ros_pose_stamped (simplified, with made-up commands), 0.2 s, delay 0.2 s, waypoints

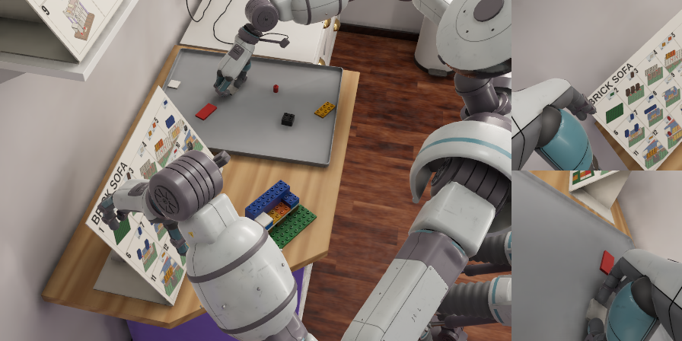R 836 -98 6, 20 -4 -98, 20 98 0, 14, tips 25 33 133, 26 79 136, 9 54 91. L 579 605 302, 0 0 -100, -100 0 0, 119, tips 21 14 152, 30 -130 154, 6 -130 154. Base. Camera 107 1064 1183, 32 -58 -75, -87 -49 1
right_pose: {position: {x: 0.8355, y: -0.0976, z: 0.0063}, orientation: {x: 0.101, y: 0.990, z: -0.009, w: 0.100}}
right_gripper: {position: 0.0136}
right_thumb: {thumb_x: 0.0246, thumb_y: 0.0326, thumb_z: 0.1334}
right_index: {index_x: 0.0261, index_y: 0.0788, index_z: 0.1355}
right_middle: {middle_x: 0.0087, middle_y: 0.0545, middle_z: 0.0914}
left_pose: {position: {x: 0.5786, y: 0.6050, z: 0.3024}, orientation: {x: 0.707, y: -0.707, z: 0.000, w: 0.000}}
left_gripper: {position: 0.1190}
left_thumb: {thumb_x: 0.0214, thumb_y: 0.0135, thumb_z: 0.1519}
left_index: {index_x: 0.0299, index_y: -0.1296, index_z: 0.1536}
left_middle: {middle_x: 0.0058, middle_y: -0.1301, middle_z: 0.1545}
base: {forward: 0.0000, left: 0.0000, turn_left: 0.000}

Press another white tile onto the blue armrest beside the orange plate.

right_pose: {position: {x: 0.8355, y: -0.0976, z: 0.0113}, orientation: {x: 0.101, y: 0.990, z: -0.009, w: 0.100}}
right_gripper: {position: 0.0000}
right_thumb: {thumb_x: 0.0245, thumb_y: 0.0366, thumb_z: 0.1318}
right_index: {index_x: 0.0273, index_y: 0.0735, index_z: 0.1337}
right_middle: {middle_x: 0.0087, middle_y: 0.0545, middle_z: 0.0874}
left_pose: {position: {x: 0.5786, y: 0.6048, z: 0.3028}, orientation: {x: 0.707, y: -0.707, z: 0.000, w: 0.000}}
base: {forward: 0.0001, left: 0.0000, turn_left: 0.001}
